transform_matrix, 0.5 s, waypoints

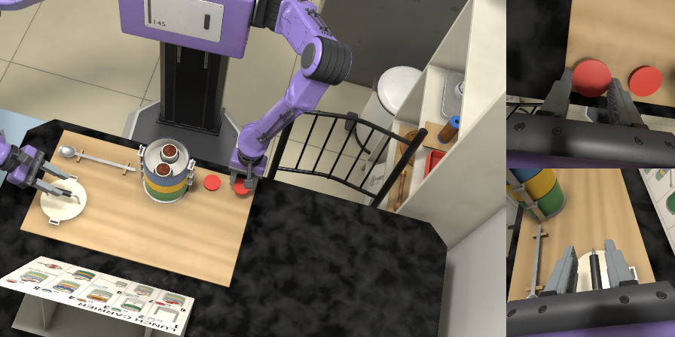R 532 -225 875, 4 81 -59, 100 -5 0, 38. L 382 240 801, 14 -1 -99, -6 -100 0, 48. Base. Camera 1149 201 2426, -45 3 -89, -18 98 12
right matrix: 0.032 0.999 0.038 0.532 0.585 -0.050 0.810 -0.225 0.811 -0.004 -0.586 0.875; gripper: 0.038
left matrix: 0.988 -0.061 0.140 0.382 -0.060 -0.998 -0.009 0.240 0.140 0.000 -0.990 0.801; gripper: 0.048
base: 0.000 0.000 0.000

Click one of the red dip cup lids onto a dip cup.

right matrix: 0.032 0.999 0.039 0.532 0.585 -0.050 0.810 -0.225 0.811 -0.003 -0.585 0.875
left matrix: 0.989 -0.059 0.139 0.385 -0.058 -0.998 -0.006 0.229 0.139 -0.002 -0.990 0.929; gripper: 0.041
